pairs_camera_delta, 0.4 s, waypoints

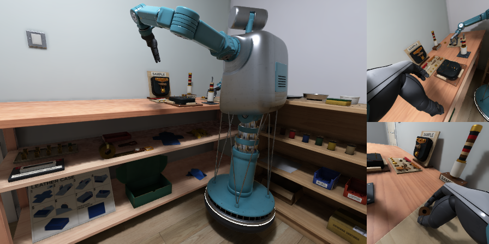R 255 -224 1563, -21 95 -25, -94 -13 32, 16, tips 15 24 125, 15 65 126, 6 44 74. L -140 -347 919, 29 91 28, 13 25 -96, 81, tips 15 1 124, 21 -95 126, 5 -95 125. Base. Camera 996, 5 -97 -24

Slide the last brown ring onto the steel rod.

R: position x=+1 y=-13 z=-3 grip=-16 thumb thumb_x=+1 thumb_y=+15 thumb_z=-4 index index_x=+2 index_y=-14 index_z=-5 middle middle_x=+0 middle_y=+0 middle_z=-3 | L: position x=+0 y=+0 z=+0 grip=-1 thumb thumb_x=+0 thumb_y=+0 thumb_z=+0 index index_x=+0 index_y=-1 index_z=+0 | base forward=+0 left=+0 turn_left=+0.0
